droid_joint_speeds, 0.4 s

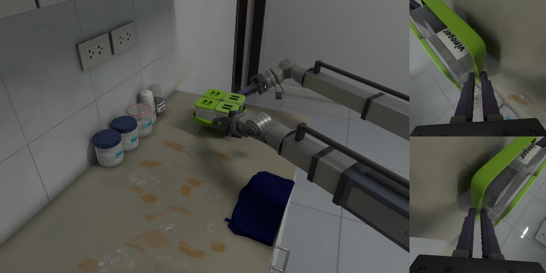R joints -11 219 227 62 -73 -18, 910 204 66, 12 88 -45, -39 46 80, 10. L joints 15 55 75 11 -27 52, 774 339 67, 88 14 -45, -47 37 -80, 11. Torso joints 486. Camera -50 722 639, 76 -31 -57, -38 -93 1

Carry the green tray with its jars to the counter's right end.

[0.06, 0.010, 0.010, 0.01, -0.05, -0.03, 0.91, -0.09, 0.008, 0.008, -0.16, 0.01, 0.18, 0.90, 0.000]
